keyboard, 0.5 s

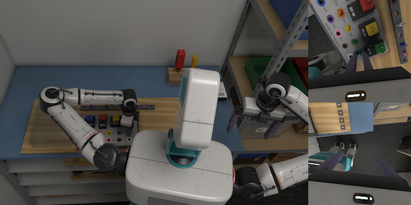R 403 818 533, 0 100 0, 99 0 -16, 128. L -49 1122 712, 0 100 0, 19 0 98, 21. Base. Camera 2030, 5 78 62, 100 -7 0

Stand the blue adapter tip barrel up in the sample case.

L> d1 r26 w2
